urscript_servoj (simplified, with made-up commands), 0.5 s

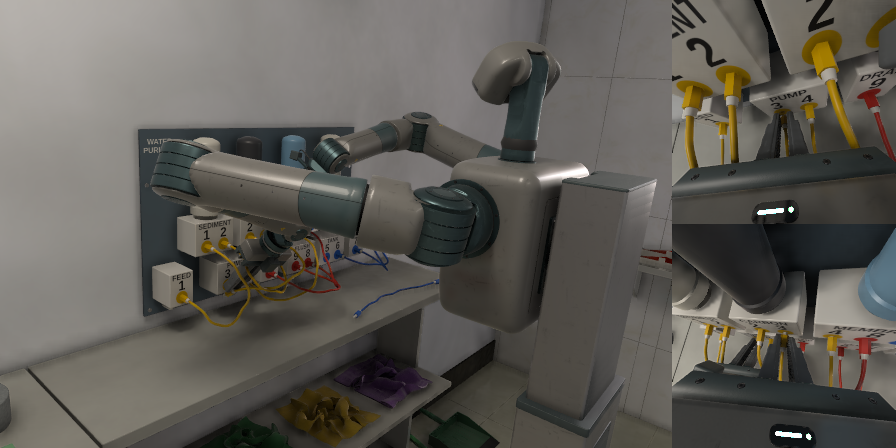R joints 105 16 -101 108 -111 65 -76, 638 79 220, 49 28 -83, 1 -95 -31, 14. L joints 100 35 -119 124 -138 79 -83, 645 196 103, 64 15 -75, 0 -98 -20, 12. Torso joints 725. Camera -341 969 590, 63 -74 -25, -75 -66 6
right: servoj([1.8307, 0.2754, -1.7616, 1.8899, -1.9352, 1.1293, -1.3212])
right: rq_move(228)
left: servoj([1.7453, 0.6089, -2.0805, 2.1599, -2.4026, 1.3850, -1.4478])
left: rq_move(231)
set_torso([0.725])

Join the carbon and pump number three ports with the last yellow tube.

right: servoj([1.8275, 0.2741, -1.7664, 1.8818, -1.9589, 1.1270, -1.3155])
right: rq_move(255)
left: servoj([1.7443, 0.6103, -2.0798, 2.1760, -2.4047, 1.3962, -1.4378])
left: rq_move(201)
